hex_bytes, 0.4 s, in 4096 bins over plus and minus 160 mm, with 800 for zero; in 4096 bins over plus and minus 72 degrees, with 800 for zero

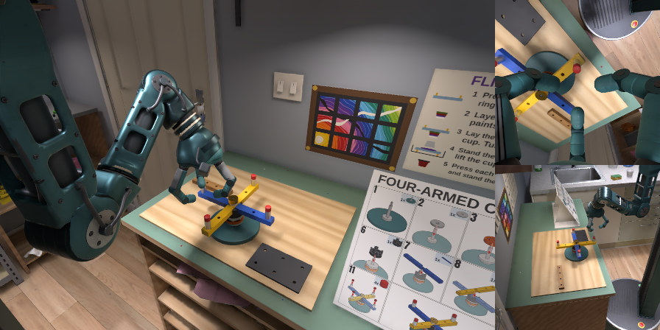R -103 357 481, 0 100 0, -97 0 24, 46, tips 0 -32 137, 27 16 137, -27 16 137. Base. Camera 547, -1 50 87, 100 1 0

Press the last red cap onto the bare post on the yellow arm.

done
